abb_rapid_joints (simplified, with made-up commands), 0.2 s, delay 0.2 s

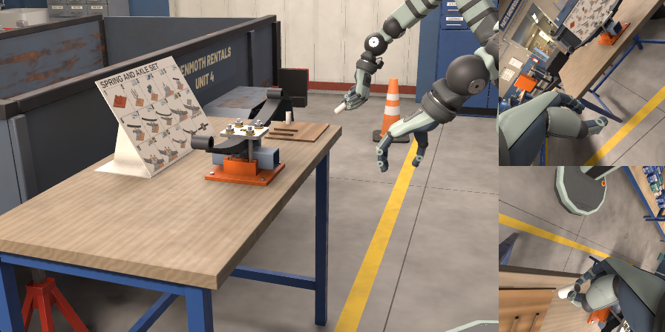R joints 156 20 -26 110 -19 -26 -152, 494 -384 925, 69 -29 -67, -27 75 -60, 6, tips 14 26 104, 13 52 105, 6 38 53, -8 36 47. L joints 168 10 -44 116 -36 -22 -37, 433 380 998, 0 0 -100, -97 25 0, 40, tips 37 -22 103, 17 -75 105, 6 -75 107, -11 -74 102. Torso joints 634. Base. Camera 614 1465 1388, 10 -94 -34, -100 -9 -3
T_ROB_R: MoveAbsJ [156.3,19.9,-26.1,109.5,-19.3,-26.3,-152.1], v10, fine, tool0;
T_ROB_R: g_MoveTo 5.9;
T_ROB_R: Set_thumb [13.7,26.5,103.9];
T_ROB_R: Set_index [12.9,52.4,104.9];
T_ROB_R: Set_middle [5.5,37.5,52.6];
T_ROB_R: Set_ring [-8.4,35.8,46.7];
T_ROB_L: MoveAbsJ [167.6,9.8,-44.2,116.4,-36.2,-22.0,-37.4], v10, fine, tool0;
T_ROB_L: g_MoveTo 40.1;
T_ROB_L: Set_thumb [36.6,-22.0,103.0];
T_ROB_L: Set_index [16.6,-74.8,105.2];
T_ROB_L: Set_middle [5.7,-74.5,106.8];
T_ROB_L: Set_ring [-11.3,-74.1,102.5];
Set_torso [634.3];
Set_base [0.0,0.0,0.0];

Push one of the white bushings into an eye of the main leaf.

T_ROB_R: MoveAbsJ [153.1,15.9,-20.4,114.9,-19.1,2.4,-156.1], v200, fine, tool0;
T_ROB_R: g_MoveTo 0.0;
T_ROB_R: Set_thumb [14.7,36.7,100.8];
T_ROB_R: Set_index [14.9,40.6,101.0];
T_ROB_R: Set_middle [5.5,37.1,53.2];
T_ROB_R: Set_ring [-8.4,35.8,46.6];
T_ROB_L: g_MoveTo 39.9;
T_ROB_L: Set_thumb [36.7,-21.9,102.9];
T_ROB_L: Set_index [16.2,-74.0,105.1];
T_ROB_L: Set_middle [6.0,-73.6,106.6];
T_ROB_L: Set_ring [-11.2,-74.7,102.5];
Set_base [0.1,0.0,0.0];
